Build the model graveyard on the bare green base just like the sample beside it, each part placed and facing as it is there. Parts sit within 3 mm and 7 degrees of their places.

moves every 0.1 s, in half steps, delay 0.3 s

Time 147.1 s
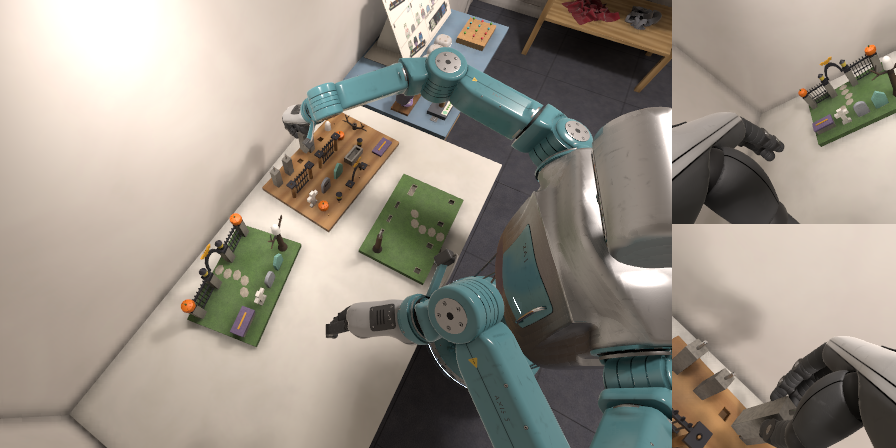C562 R480688414510599514418500558017t515531624i521564625m504563625e562641423 L511654282500600500600500499096t515512623i521394624m504394625e566619216

R578500412
R577500410500498498500t500511497i500493498
R575500411
R575504411500498498500
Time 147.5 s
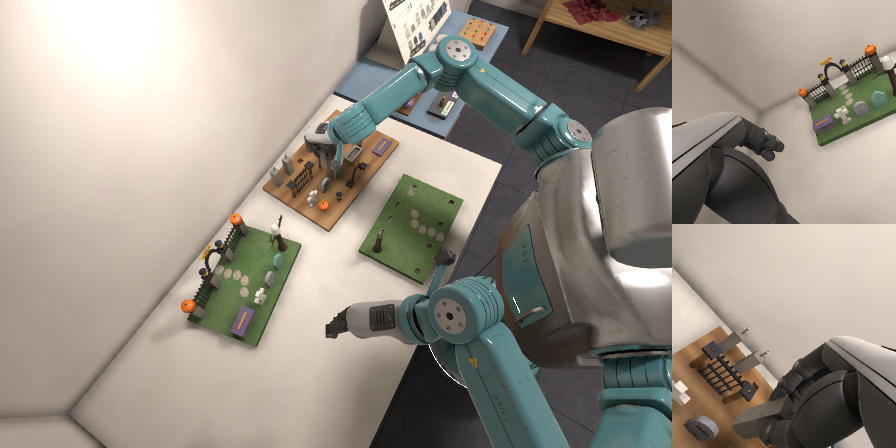C562 R494688398509598515418499557017t515531624i521564625m504563625e565638426 L511654282500600500600500499096t515512623i521394624m504394625e566619216

R577506410e482486473
R575506411498498498500e480472461
R575506411498498498500e480456453
R576510413500496498500e483440438
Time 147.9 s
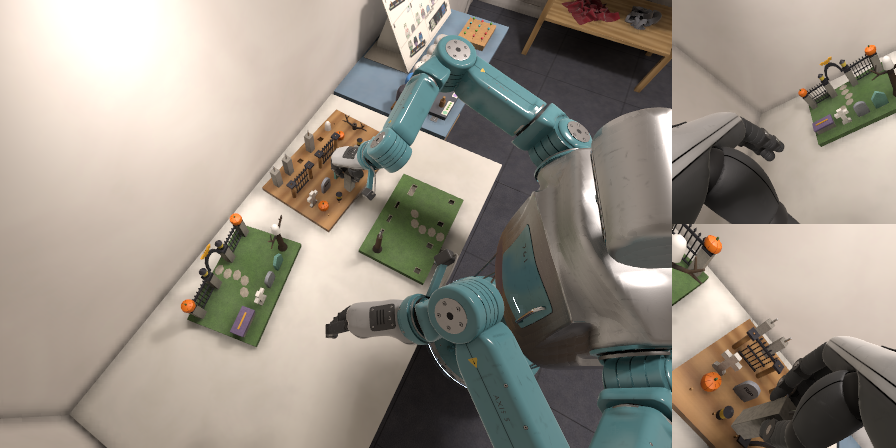C562 R510688380509598515417499555017t515531624i521564625m504563625e563637422 L511654282500600500600500499096t515512623i521394624m504394625e566619216

R576512413e481442428
R576516413e480448416
R576520415500498498500e479464408
R574524417e477482409
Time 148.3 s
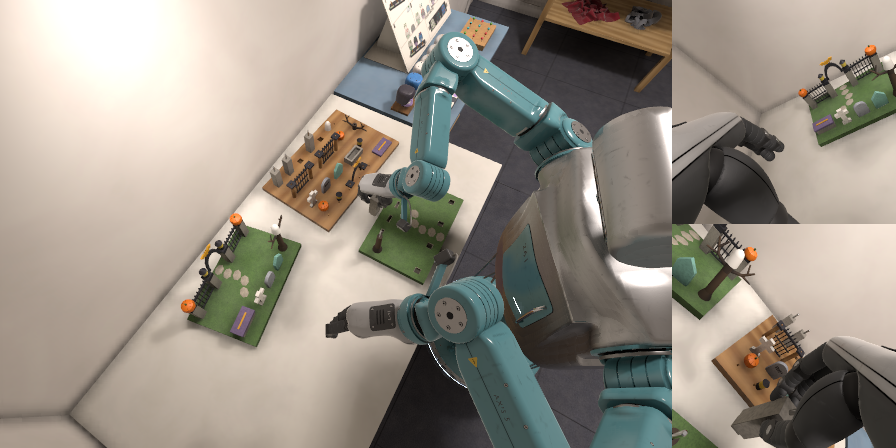C562 R526690361509598515415499553017t515531624i521564625m504563625e559626410 L511654282500600500600500499096t515512623i521394624m504394625e566619216

R571532420e483482399
R564542425498498498500e485494401
R554552437e483516412
R543558452500498498500e482530426
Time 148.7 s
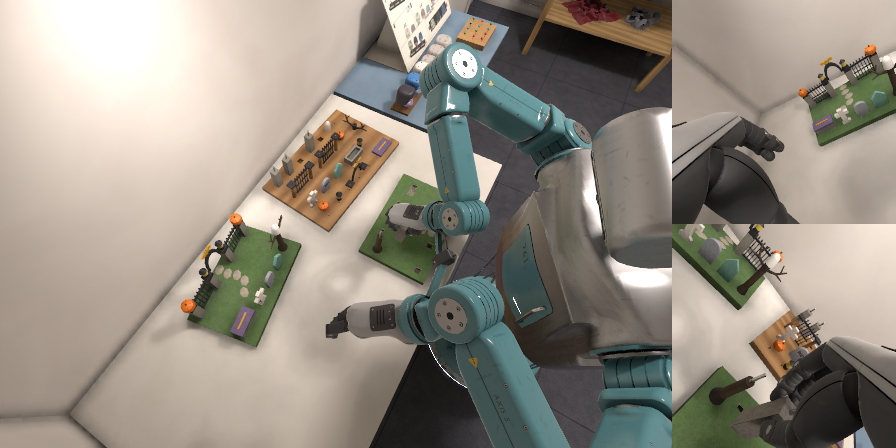C562 R543696342509598515415500552017t515531624i521564625m504563625e555620390 L511654282500600500600500499096t515512623i521394624m504394625e566619216

R524554470
R513544485
R505524495
R500508498
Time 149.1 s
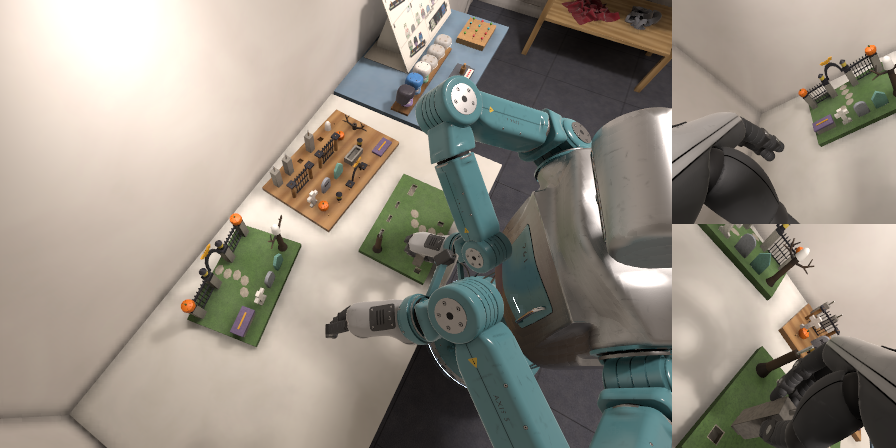C562 R551707333509598516414500551017t515531624i521564625m504563625e551624374 L511653282500600500600500499096t515512623i521394624m504394625e566619216

hold
R500500500
R500500502500498500500
R502502500500490502500
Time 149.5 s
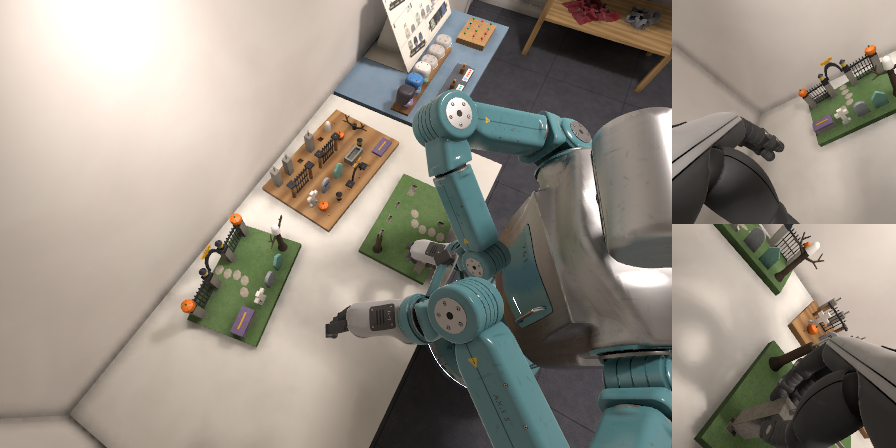C562 R551710332510598515414500551017t515531624i521564625m504563625e550627372 L511654282500600500600500499096t515512623i521394624m504394625e566619216

R504504499503484504500t499511497i499493498
R504508499503488504500
R502510500
R500512500
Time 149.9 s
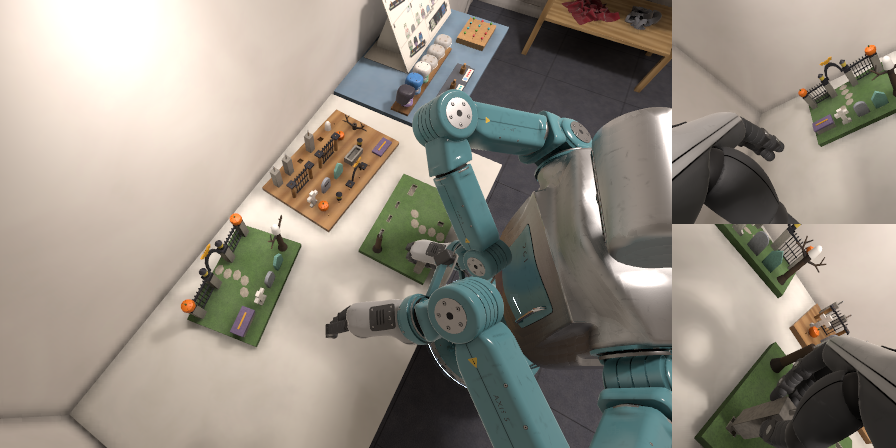C562 R552710332507598517411498545017t515531624i521564625m504563625e551626372 L511654282500600500600500499096t515512623i521394624m504394625e566619216

R500512500
R500510500
R500510500
R500510500
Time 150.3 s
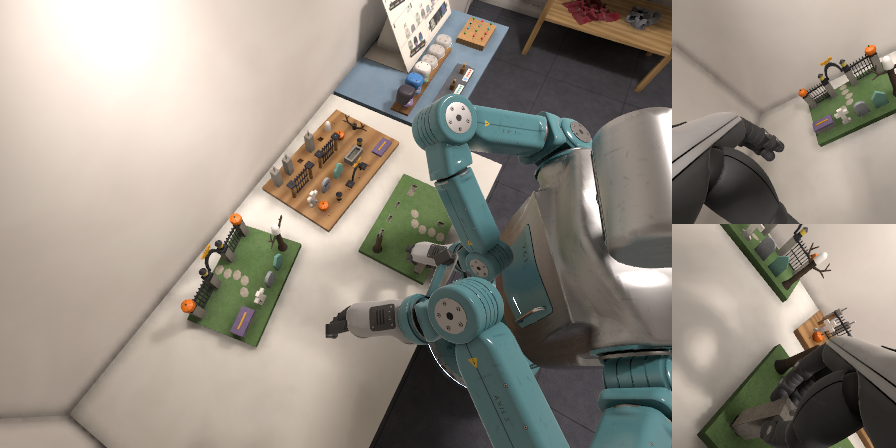C562 R552713332506598517410498544017t514531624i521563625m504563625e550628370 L511654282500600500600500499096t515512623i521394624m504394625e566619216

R500510500
R500508500
hold
hold
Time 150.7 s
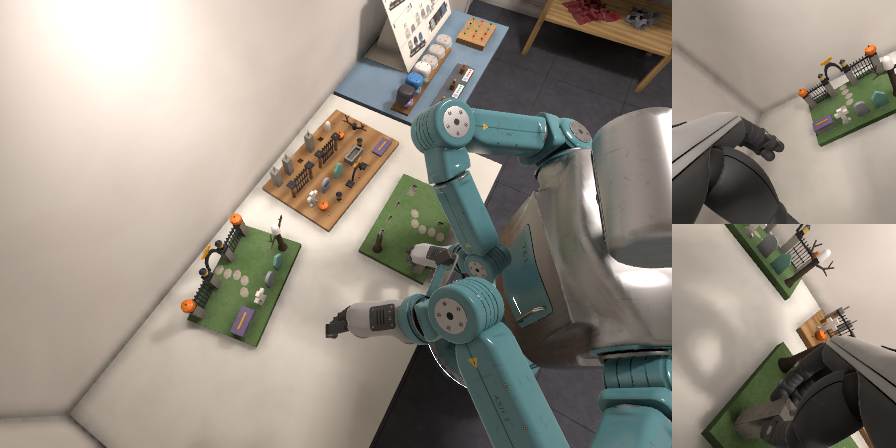C562 R552715332506598517410498544017t514531624i521563625m504563625e550629370 L511654282500600500600500499096t515512623i521394624m504394625e566619216

R500500500
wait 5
Rt500506499i500496499m500497499
R500498502t499500500i500499500m500499500
Rt500499500i500501500m500501500
R500496500t500499500i500502500m500502500
Rt500499500i500503500m500503500
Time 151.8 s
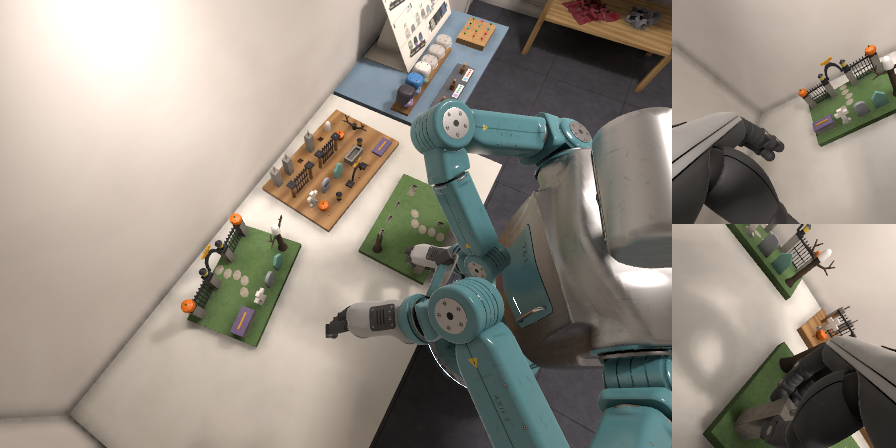C562 R552715332506598517410498544018t514530624i521564625m504563626e550629370 L511654282500600500600500499096t515512623i521394624m504394625e566619216

R500492500t500498500i500503500m500503500
R500476500t501492500i500508500m500509500
R500458500t501488500i500511500m500512500
R498440500i500508500
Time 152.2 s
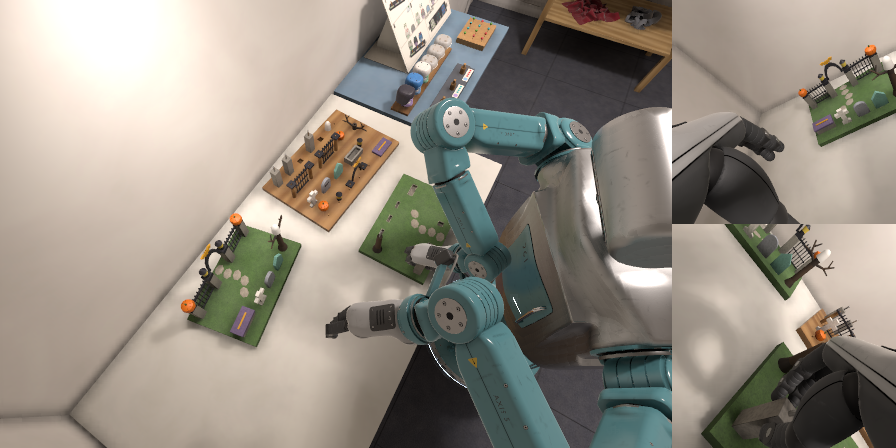C562 R552714332506598517410498544023t514528624i521566625m504566626e550629370 L511654282500600500600500499096t515512623i521394624m504394625e566619216

R495430505
R480440529502500498500m501501499
R460460553504502497500
R445480577504504497500
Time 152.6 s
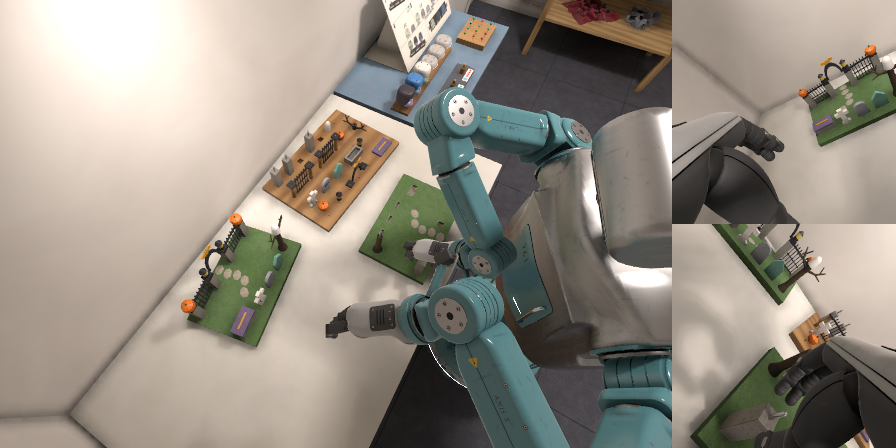C562 R551702333506598517410498544045t515517624i521577625m504578626e552622375 L511654282500600500600500499096t515512623i521394624m504394625e566619216

R437490589504504497500e519496598
R433496592504504499500e522502594
R431498592504504499500e524508587
R432502592504504499500e527510578
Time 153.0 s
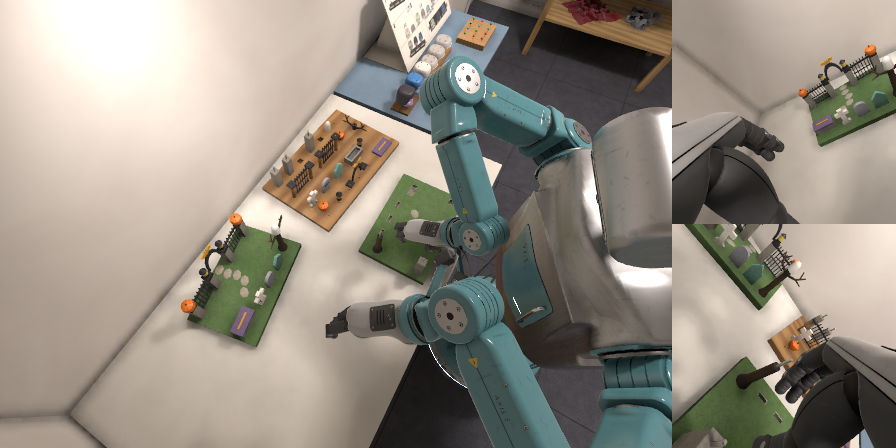C562 R543697345508598518411499546046t515516624i521577625m504577625e555619393 L511654282500600500600500499096t515512623i521394624m504394625e567619216

R432502594504504499500
R434500594504504497500
R434500594504504497500
R433500592504504499500
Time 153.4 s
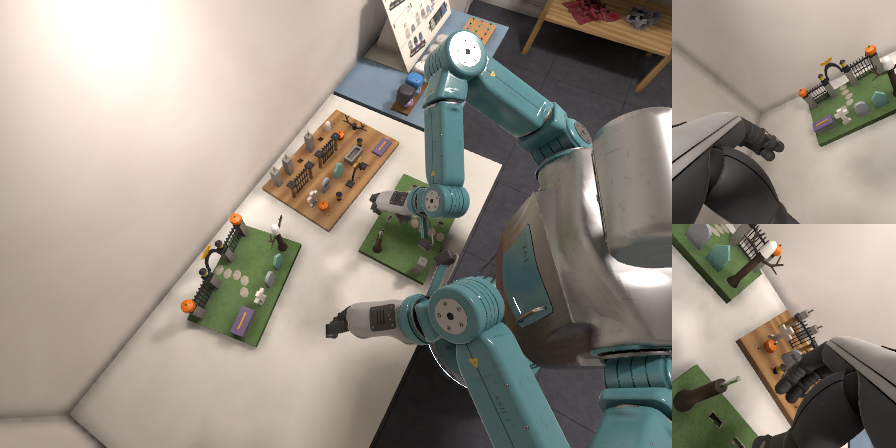C562 R527697367511597521413499549046t515516624i521577625m504577625e561621410 L511654282500600500600500499096t515512623i521394624m504394625e566619216

R433500592504504499500
R432500592506504499500e513528534
R432502592506506499500e510528529
R434502594504506497500
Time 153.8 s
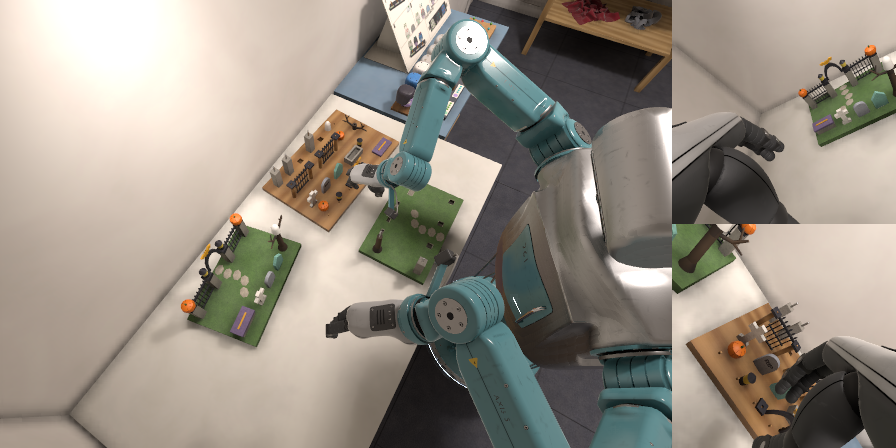C562 R513696387514596523414500552046t515516624i521577625m504577625e566626421 L511654282500600500600500499096t515512623i521394624m504394625e567619216

R433500592504504497500
R432500592504504499500
R431500592504504499500e490530500 Le500500500
R432502592504504499500
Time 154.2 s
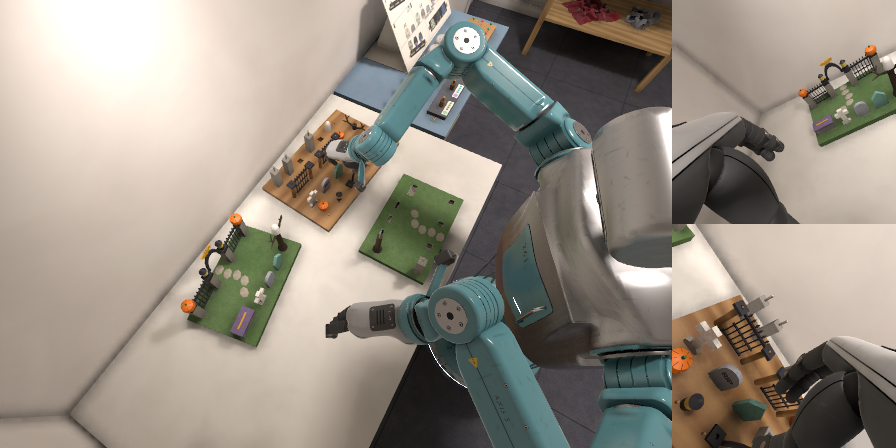C562 R501697404517595525416501555046t515516624i521577625m504577625e567631426 L511653282500600500600500499096t515512623i521394624m504394625e567619216

R433506590504504499500
R434512585
R440520576502502500500
R456528554502502500500
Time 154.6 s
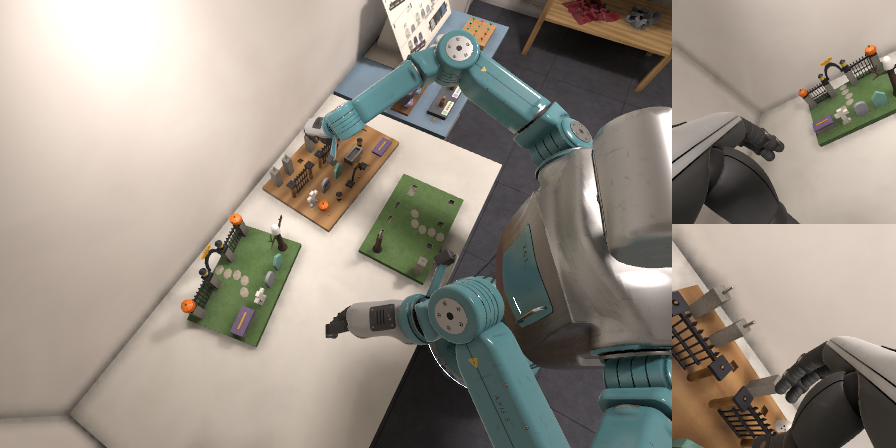C562 R485697427520594526418501558046t515516624i521577625m504577625e564637424 L511654282500600500600500499096t515512623i521394624m504394625e567619216

R473530528
R488520509502500502500
hold
hold
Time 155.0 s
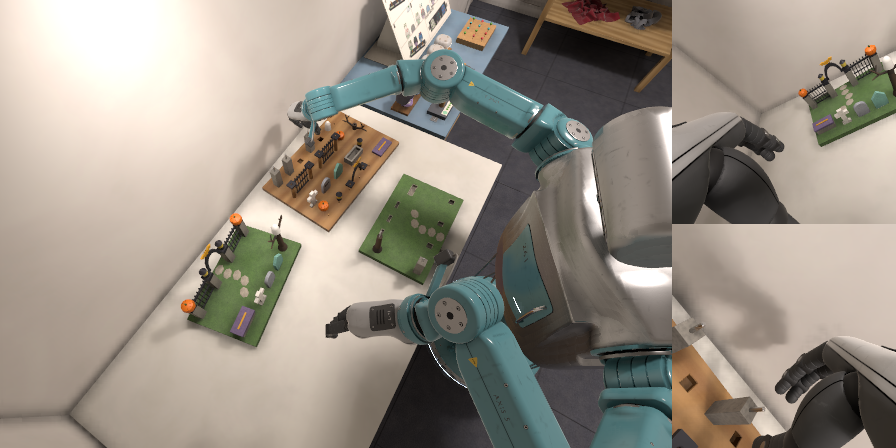C562 R476702439521594527419501559046t515516624i521577625m504577625e558645418 L511654282500600500600500499096t515512623i521394624m504394625e566619216

hold
hold
hold
R500520500t500506500i500495500m500496500
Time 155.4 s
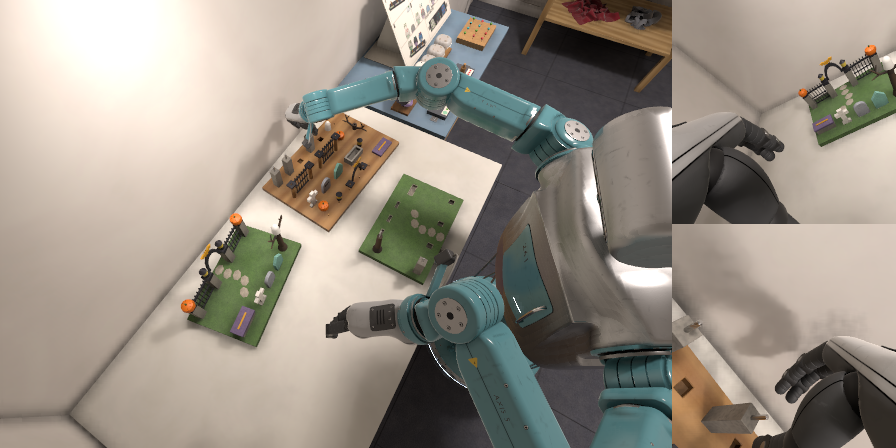C562 R475703439521594528419500559046t515516624i521577625m504577625e557645417 L511654282500600500600500499096t515512623i521394624m504394625e567619216

R502542500498498502500
R502554500t500505500i500495500m500496500
R502550500t500505500i500495500m500496500
R500534500t500504500i500495500m500496500
R500520500t500504500i500495500m500496500
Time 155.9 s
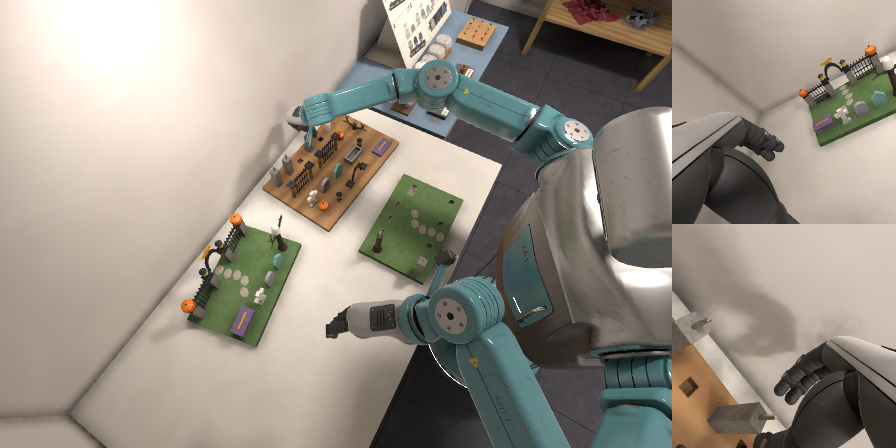C562 R475709439520594528419500558037t515521625i521573625m505574625e558649418 L511654282500600500600500499096t515512623i521394624m504394625e566619216

R500508500t500505500i500495500m500496500
Rt500505500i500495500m500496500
Rt500505500i500495500m500496500
Rt500505500i500495500m500496501
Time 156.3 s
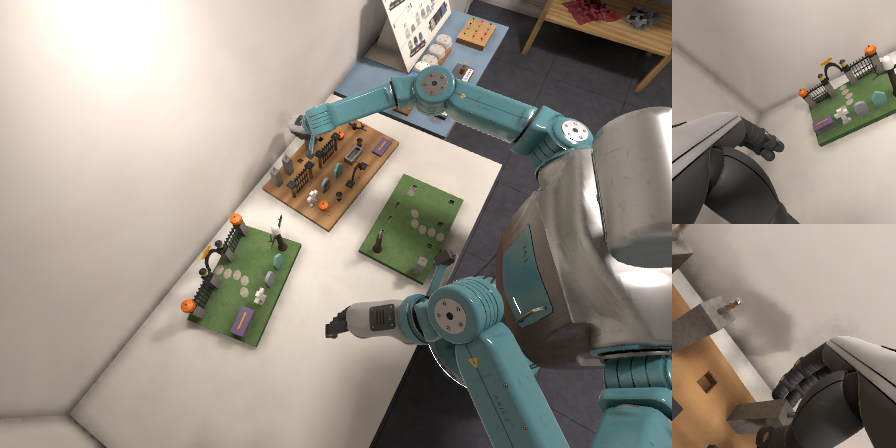C562 R476715439520594528419500558027t515525625i521566625m505569625e557651418 L511654282500600500600500499096t515512623i521394624m504394625e567619216

Rt500500499i501500500m500496501
Rm500495500
Rt501504499i500497499m500499499
Rt501509499i499493499m500499499
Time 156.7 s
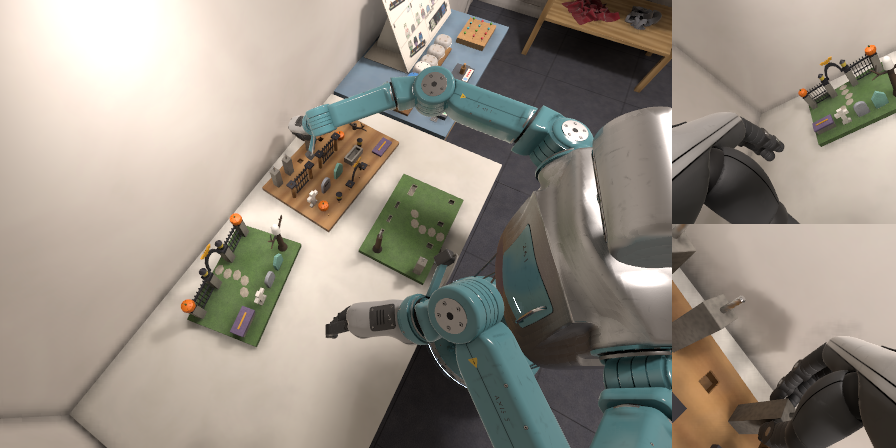C562 R475715439520594528419500558020t515529625i521563626m505564626e557651418 L511654282500600500600500499096t515512623i521394624m504394625e567619216

Rt501514497i499491498m500498499
Rt501515496i499491497m500496498
hold
Ri500491497
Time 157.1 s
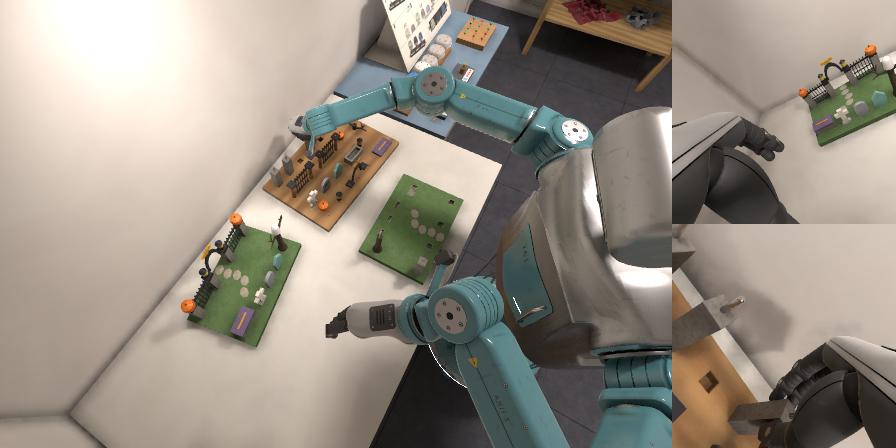C562 R476715439520594528419500558018t515530625i521562626m505563625e557651418 L511654282500600500600500499096t515512623i521394624m504394625e567619216

R500498500
R500484500e500484500
R500466500
R500440500
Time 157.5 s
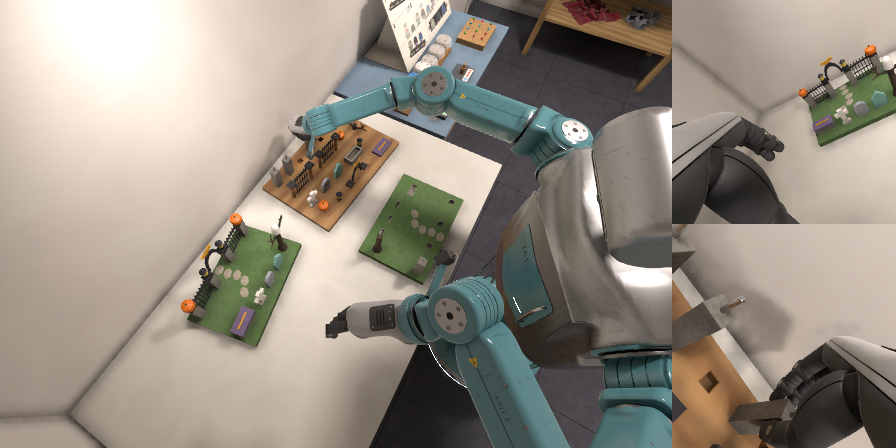C562 R476715439520594527419500558017t515530624i521562626m505563625e557651418 L511654282500600500600500499096t515512623i521394624m504394625e567619216

R500418500
R500408500
R504410497
R515428485
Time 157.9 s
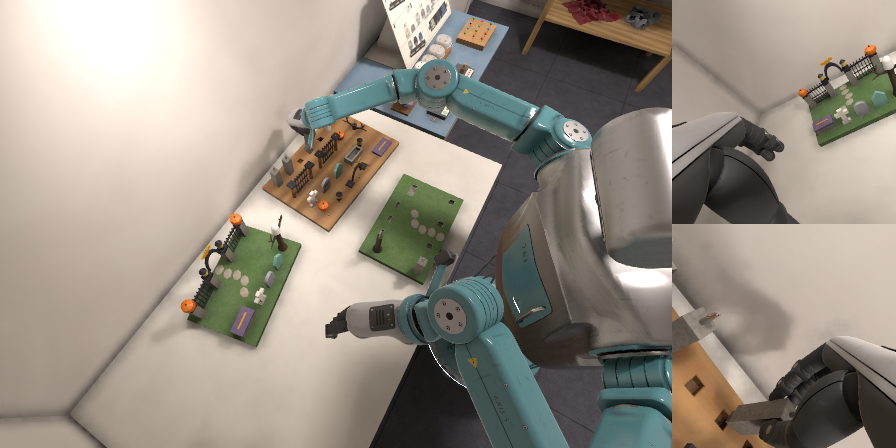C562 R476704440519594527419500558017t515530624i522562626m505563625e558645419 L511653282500600500600500499096t515512623i521394624m504394625e566619216

R532450467e529456520
R554472446500498498500
R569484430
R576494423500498500500
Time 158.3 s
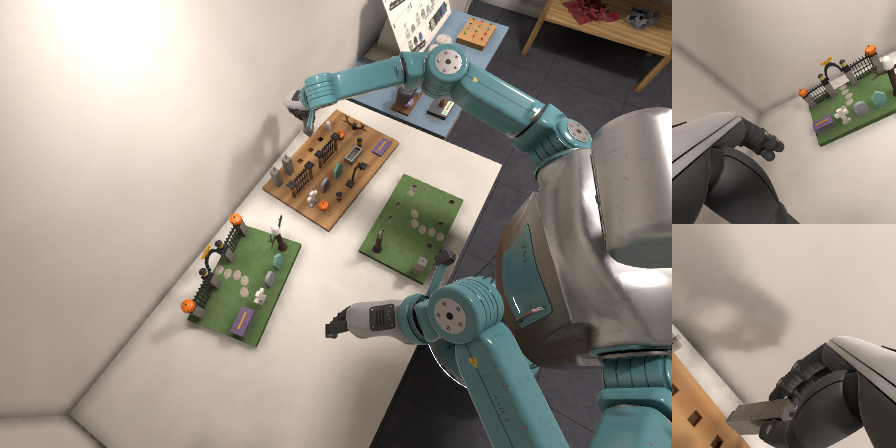C562 R479689436519594528419500558017t515530624i522562626m505563625e562637421 L511654282500600500600500499096t515512623i521394624m504394625e566619216

R577498420
R577500420500498498500
R577500420e516482507
R577502420e511482502
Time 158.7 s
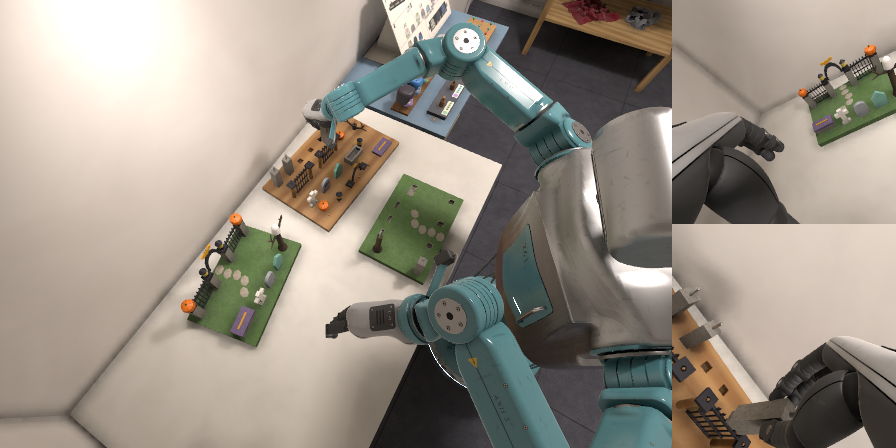C562 R494686421518594528418499557017t515530624i522562626m505563625e570632428 L511654282500600500600500499096t515512623i521394624m504394625e566619216

R577502420500498498500e503484495
R577504420e498486492
R577504420e490486484
R577506418e482486475
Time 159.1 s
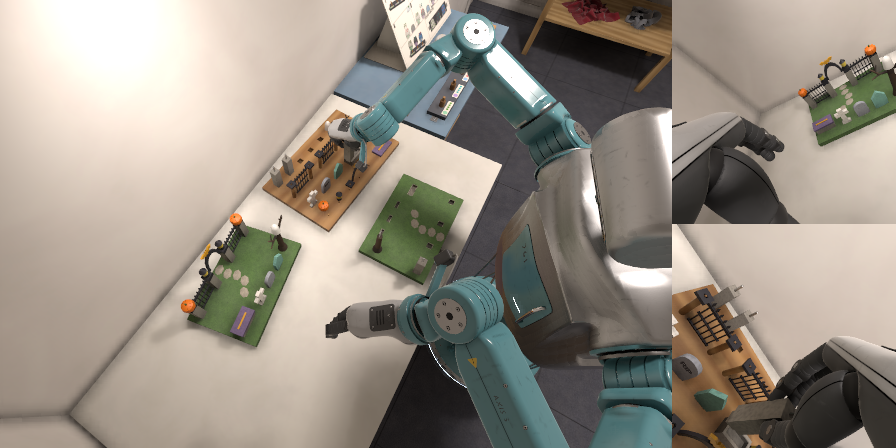C562 R510686404518594529417499555017t515530624i522562626m505563625e572628429 L511653282500600500600500499096t515512623i521394624m504394625e566619216

R577508418500498498500e479482470
R577510418e472480457
R577512418498498498500e474466444
R577516418498498498500t500513497i499490497m500497499e473458430
